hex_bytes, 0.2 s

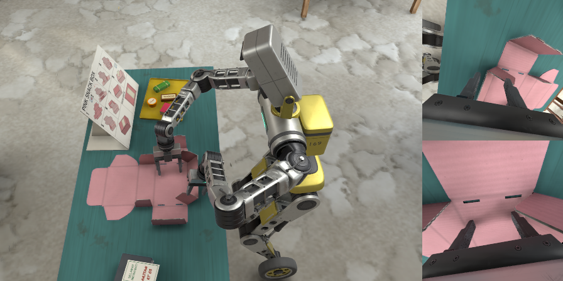R -190 1405 959, 5 95 -32, 99 1 16, 79. L -72 1339 813, -31 95 -5, -94 -31 -16, 52. Base. Camera 1422, -1 78 62, 100 1 0

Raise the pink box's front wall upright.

8008008008008008004647BE91382080680380E68C800800800
